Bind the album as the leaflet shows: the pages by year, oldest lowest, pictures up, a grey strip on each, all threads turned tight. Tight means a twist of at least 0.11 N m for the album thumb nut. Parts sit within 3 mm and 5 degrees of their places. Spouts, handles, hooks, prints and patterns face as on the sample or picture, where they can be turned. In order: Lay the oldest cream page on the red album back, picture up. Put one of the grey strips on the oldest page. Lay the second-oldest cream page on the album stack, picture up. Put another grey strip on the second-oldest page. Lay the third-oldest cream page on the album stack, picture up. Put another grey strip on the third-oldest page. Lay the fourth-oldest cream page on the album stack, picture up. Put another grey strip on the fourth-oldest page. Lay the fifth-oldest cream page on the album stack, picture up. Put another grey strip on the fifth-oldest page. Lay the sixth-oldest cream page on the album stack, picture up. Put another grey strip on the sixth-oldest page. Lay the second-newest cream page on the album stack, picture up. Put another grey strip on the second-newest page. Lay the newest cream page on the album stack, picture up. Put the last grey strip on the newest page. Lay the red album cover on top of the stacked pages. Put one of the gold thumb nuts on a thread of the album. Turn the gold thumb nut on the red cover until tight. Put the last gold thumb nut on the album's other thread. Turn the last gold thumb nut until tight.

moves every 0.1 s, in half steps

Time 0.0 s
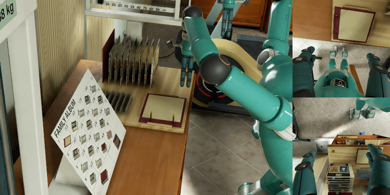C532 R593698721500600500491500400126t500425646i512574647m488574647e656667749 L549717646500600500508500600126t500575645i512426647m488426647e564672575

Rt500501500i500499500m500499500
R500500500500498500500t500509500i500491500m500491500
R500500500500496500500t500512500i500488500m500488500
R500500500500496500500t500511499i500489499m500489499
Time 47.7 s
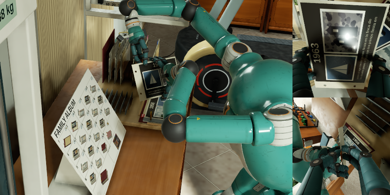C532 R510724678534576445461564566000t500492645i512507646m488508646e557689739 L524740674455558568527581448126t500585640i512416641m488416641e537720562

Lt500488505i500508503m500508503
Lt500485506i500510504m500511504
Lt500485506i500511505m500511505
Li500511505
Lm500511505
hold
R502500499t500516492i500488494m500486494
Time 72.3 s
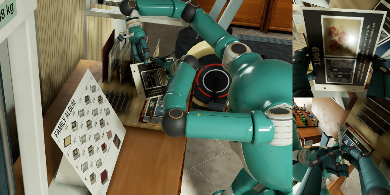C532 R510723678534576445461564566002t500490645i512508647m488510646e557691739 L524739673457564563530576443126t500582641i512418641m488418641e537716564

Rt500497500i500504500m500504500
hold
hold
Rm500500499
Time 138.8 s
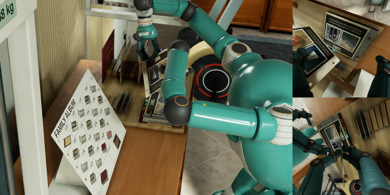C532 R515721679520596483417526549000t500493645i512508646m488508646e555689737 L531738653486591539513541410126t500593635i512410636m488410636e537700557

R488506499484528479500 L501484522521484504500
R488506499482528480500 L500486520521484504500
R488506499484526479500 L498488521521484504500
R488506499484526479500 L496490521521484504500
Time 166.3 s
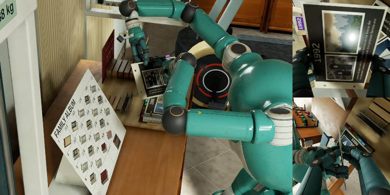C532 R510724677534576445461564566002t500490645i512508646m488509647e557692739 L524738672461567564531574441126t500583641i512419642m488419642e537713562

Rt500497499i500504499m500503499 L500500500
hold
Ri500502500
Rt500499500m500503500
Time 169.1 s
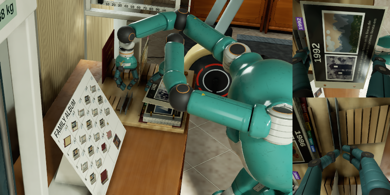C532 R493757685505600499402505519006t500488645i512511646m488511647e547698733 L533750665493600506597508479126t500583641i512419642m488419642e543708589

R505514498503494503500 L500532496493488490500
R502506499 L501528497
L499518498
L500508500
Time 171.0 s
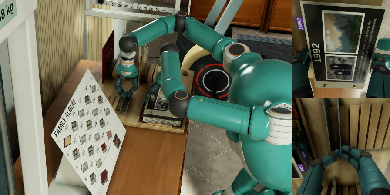C532 R493766685502600502401501515000t500491646i512508647m488508648e547701733 L533761664501600504599500486126t500583641i512419642m488419642e543715589

Rt500509496i500494497m500492496 L500508500
Rt500517491i500487494m500486493 L500506500
Rt500522486i500483491m500482490
Rt500521487m500482491
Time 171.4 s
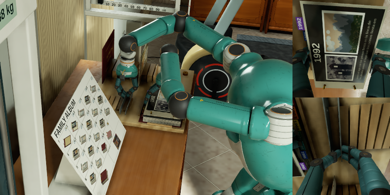C532 R493766685502600502401501515000t500493645i512507646m488507646e547701733 L533763664501600504599500486126t500583641i512419642m488419642e543716589

Rt500521488i500483492
hold
Rm500482491
Lt500488505i500508503m500509504
L500498500t500496502i500503501m500503501
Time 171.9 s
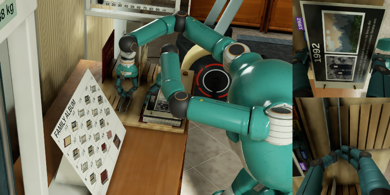C532 R493766685502600502401501515000t500493645i512507646m488507646e547701733 L533763664501600504599500486126t500583641i512419642m488419642e543716589

Lt500501500i500499500m500499500
L500496500t500502499i500498499m500498499
L500494500t500503498i500497498m500497498
L502480499t500503497
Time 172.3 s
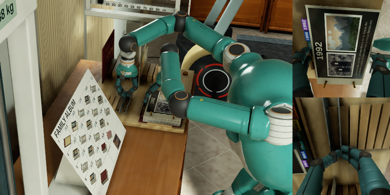C532 R493766685502600502401501515000t500493645i512507646m488507646e547701733 L533762664501600504599500486126t500585640i512417641m488416641e543715589

R500496500 L501462497t500494504i500504503m500504503
R501482502 L500446496502504504500t500487507i500511507m500511507e497464493
R503464501e504480500 L499442492506508508500i500511506m500512506e496474495
R504446498497502499500 L498454486508514514500t500489504i500513504m500513504e489476470
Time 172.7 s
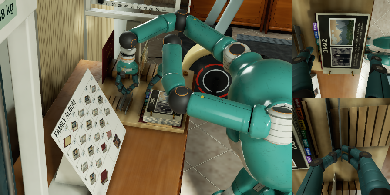C532 R493760685501600502401501515000t500493644i512507646m488507646e547699733 L533750663497600506598504482126t500575645i512425646m488426646e542710588

R507438497496506495500 L497472479510518517500t500493501i500512501m500512501
R515454493492514488500 L496480476511520519500i500513500m500513500
R517466490490522483500 L497478477513520518500t500497500i500511500m500511500
R522484490489526481500 L497482477512520517500t500494500i500512500m500512500
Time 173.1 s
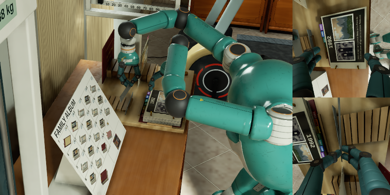C532 R496751683511599494404512527000t500493644i512507646m488507646e547696733 L532745659484597517593520468110t500568646i512441647m488441647e539707578

R524486489487528480500e505490502 L493482479511520519500t500490500i500512500m500512500
R524486489487528480500e510494507 L492482482511520519500t500490500i500512500m500512500
R526486489487528480500e507498506 L491484484511520519500t500491500i500512500m500512500
R526490489487528480500 L487486486511518519500t500492499i500512500m500512500
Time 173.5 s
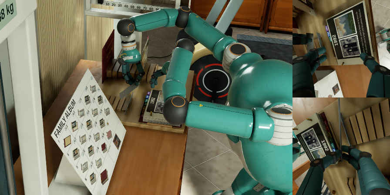C532 R502749680521596483414527543000t500493644i512507646m488507646e549696734 L530742655475593526584534458087t500557646i512454647m488454647e537708569

R524486489487526482500 L482486488513518518500t500491499i500512500m500512500
R524488489487526480500 L478488490513520518500t500490500i500512500m500512500
R524488489487526480500i500482491 L476490491511520519500t500490500i500512500m500512500
R524488489487528480500 L473490494511520519500t500490500i500510500m500510500
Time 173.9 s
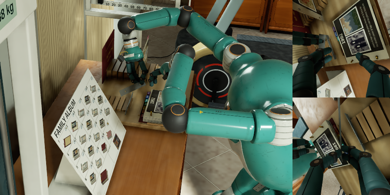C532 R507745677530589467431544557000t500493644i512507646m488507646e552696736 L525739653466585540569552450058t500544646i512470647m488470647e537709560

R526486489487528480500 L472492495511520519500t500490500i500505500m500505500
R526486489487526480500 L469492499511520519500t500488500i500504500m500504500
R525488491489526481500 L465494500511520519500t500488500m500502500
R523490492490524483500 L463496501513520520500t500499500
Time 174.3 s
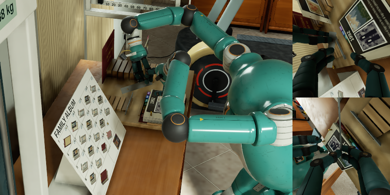C532 R512743675534582454448557564000t500493644i512507646m488507646e556695740 L518737653462577550555563445041t500532646i512474647m488474647e537713552

R518492492490520487500 L463496501513520520500t500497499i500505499m500504499
R513494494491514491500 L468494501510518517500t500496500i500501500m500501500
R509496496495508494500 L470494500509516516500t500495499i500502499m500503499
L477498502508512512500t500490498i500505498m500506498
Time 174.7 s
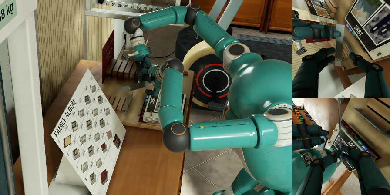C532 R515741673534577446460564566000t500493644i512507646m488507646e560695742 L511736654460567562538574444035t500528645i512477646m488477646e538718546

L485498500506508508500t500499500i500499500m500499500
L492498501t500500501i500497501m500497501
L497500499501502502500
hold
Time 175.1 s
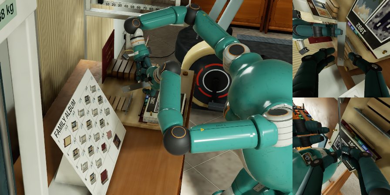C532 R516741673534576445461564566000t500493644i512507646m488507646e560695742 L509736654460564565532577445033t500526645i512476646m488476646e538719544

L500500500
Lm500499500
hold
L499502503
L494508511499500498500
L489516520497500497500e496494521
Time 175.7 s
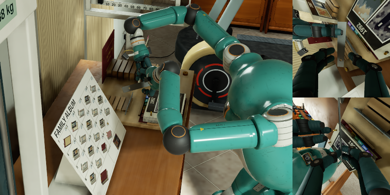C532 R516741673534577445461564566000t500493644i512507646m488507646e560695742 L508737655460565565533576444034t500526645i512476647m488475647e538720546

L485522526496500495500
L485524526
L487520521
L490514513
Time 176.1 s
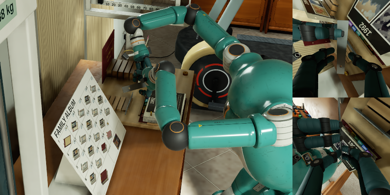C532 R515741673534577445461564566000t500493644i512507646m488507646e560695742 L505741660461567564534575443034t500526645i512476647m488475647e538720551

L496508506
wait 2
L500500500t500496500i500504500m500504500
Rt500520489i500482490 Lt500495500i500505500m500505500
Lt500495500i500505500m500505500
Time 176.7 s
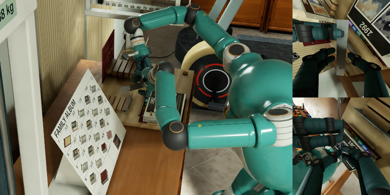C532 R516741673534577445461564566000t500493645i512507646m488507646e560695742 L505742661461566564534575443028t500523645i512478647m488478647e538721552

Lt500495500i500505500m500505500
Lt500495500i500504500m500505500
Lt500497499i500502499m500502499
Lt500495498i500504499m500503499
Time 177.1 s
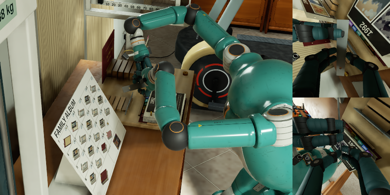C532 R516741673534577445461564566000t500493645i512507646m488507646e560695742 L505742661461566564534575443021t500520646i512481647m488481647e538721552

hold
Lt500494499i500505499m500505499
hold
hold
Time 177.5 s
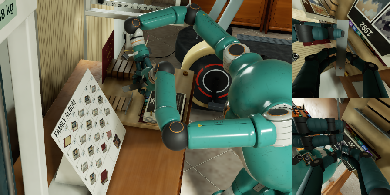C532 R516741673534577445461564566000t500493645i512506646m488507646e560695742 L505742661461566564534575443020t500519646i512481647m488482647e538721552

Rt500515492i500486493m500486493 Lt500495498
Rt500505498i500495498m500495498
Rt500499500i500501500m500501500
Rt500498500i500502500m500502500
Rt500497500i500503500m500503500
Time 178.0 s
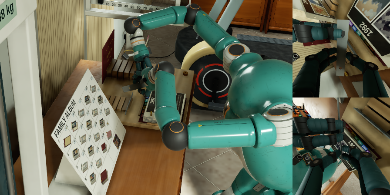C532 R516741673534577445461564566000t500491645i512508646m488508647e560695742 L505742661461566564534575443020t500519646i512482647m488482647e538721552

Rt500496500i500504500m500504500
Rt500495500i500505500m500505500
hold
hold
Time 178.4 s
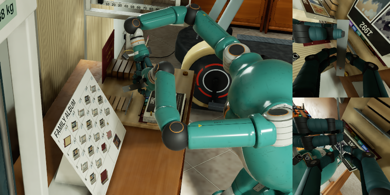C532 R516741673534577445461564566011t500485645i512514646m488514647e560695742 L505742661461566564534575443020t500519646i512482647m488482647e538721552

hold
R499498503
R494484511
R488470523501498502500
R487460534506490508500 L505500498495504498500
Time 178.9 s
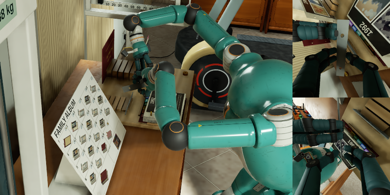C532 R514738675534577446460564566012t500485645i512514646m488514647e560694742 L505742661461566564534575443020t500519646i512482647m488482647e538721552

R489456544511480515500 L512500492489508496500
R489454549513474518500 L520500487483514497500
R492454550513472520500t500502500i500498500m500498500 L526500484479518496500
R492454552513472520500t500505498i500496499m500495498 L529502481473520494500
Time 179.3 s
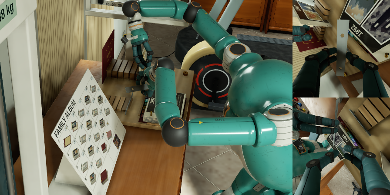C532 R512728686532585458441552562011t500486645i512514646m488514647e559692741 L509742658469575559530567432020t500519646i512482647m488482647e537716552

R492458552513470520500t500502500i500498500m500498500 L532500479471522493500
R492468552513470520500t500506498i500496498m500495498 L532502479471522493500
R493474553514470522500t500499501i500500501m500501501 L532502479472522495500
R495486557516472521500t500504499i500496499m500496499 L530504478472522495500
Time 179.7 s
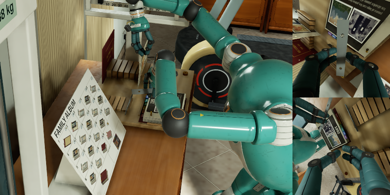C532 R510721698526593474422536550003t500490644i512510645m488510646e560690741 L516743653481587546520549415020t500519646i512482647m488482647e537709555

R497496556515472519500t500497501i500501501m500502501 L528506479471522493500
R497502558515470519500 L526510480471522493500
R496504561515470519500t500497501 L525512478471522493500
R496504559514470522500 L522514477471522493500
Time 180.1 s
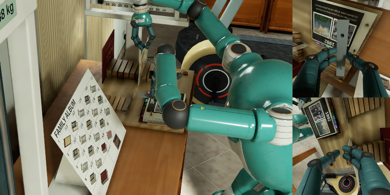C532 R509720710517598487409521537006t500488645i512510646m488511646e565689743 L522745649491595530509531405020t500519646i512482647m488482647e537705559

R495506557513472520500 L522516475472522495500
R497516552514474518500 L520518476472522495500
R496526541511480515500 L518518477473520494500
R498530525506488508500 L516522482478516495500
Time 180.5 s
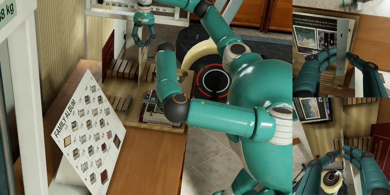C532 R508724723504600500402504517007t500488645i512511646m488511646e573688747 L527748642499600508492508401020t500519646i512482647m488482647e537703565

R500528509 L511530486483514497500e501500513
R500520500 L506530493490508498500
L503524497496502500500
L500514500
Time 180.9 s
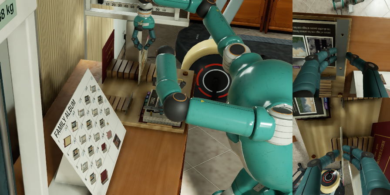C532 R508728724503600501401503515007t500488645i512511646m488511646e574689747 L529754640501600500485500401020t500519645i512482647m488482647e537704567

hold
hold
hold
hold
R500510500 L499504498506500499500
